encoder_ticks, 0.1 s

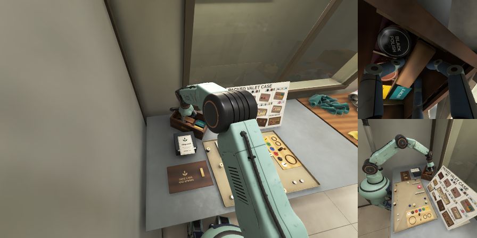R joints -22 47 70 -19 46 58, 620 208 42, 24 -11 -97, 88 -40 26, 49, tips 0 -39 147, 24 16 145, -25 16 145. Torso joints 268. Base. Camera 51 217 665, 66 6 -75, 9 -100 0
1797,2581,2844,1830,2577,2709,49,0,-39,147,24,16,145,-25,16,145,268,0,0,2048

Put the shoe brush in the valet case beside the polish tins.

1797,2581,2844,1830,2577,2709,63,0,-42,147,33,20,146,-33,19,146,268,0,0,2048
